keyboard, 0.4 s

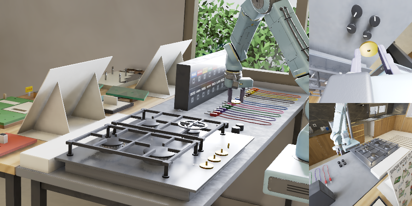R 328 448 1996, 1 100 7, 98 -3 18, 37. Base. Camera 585, 1 23 97, 100 -5 0

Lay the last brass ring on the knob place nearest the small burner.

> a28 r1 s110 k1 q6 x37
